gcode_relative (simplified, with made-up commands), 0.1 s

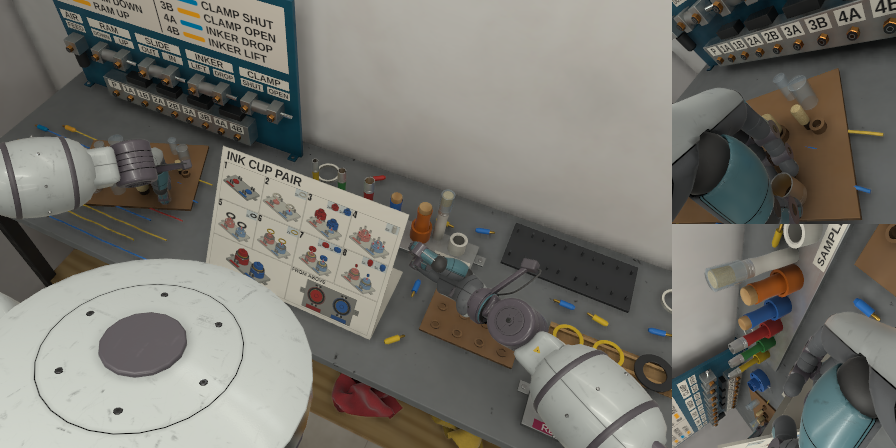R 631 4 190, -2 97 26, 45 24 -86, 11, tips 24 36 133, 26 80 136, 9 55 93. L 541 616 42, 0 0 -100, -61 -79 0, 20, tips 22 -38 153, 34 -78 155, 9 -79 154. Base. Camera 40 -209 1059, 51 33 -80, 55 -84 1

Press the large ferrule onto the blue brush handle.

T2 G91 G1 X-0.1 Y0.1 Z13.8 A0.0 B0.0 C0.0 S5.2
